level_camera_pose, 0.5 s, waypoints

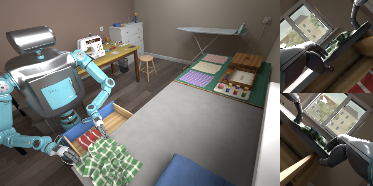R -392 688 367, 61 74 -28, 67 -67 -31, 39, tips 15 23 124, 21 76 125, 4 77 125. L -269 689 514, 41 74 -54, -45 67 59, 45, tips 15 -21 124, 21 -82 125, 4 -79 126. Base. Camera 1461, -4 58 81, 100 7 0
R402672342561574472567433469039t500500500i500500500m500500500 L433672379541574446455567559045t500500500i500500500m500500500 B500500500

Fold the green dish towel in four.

R402671342561574472567433469028t500503500i500493500m500493500 L432672379541574447455567559032t500495500i500510500m500507500
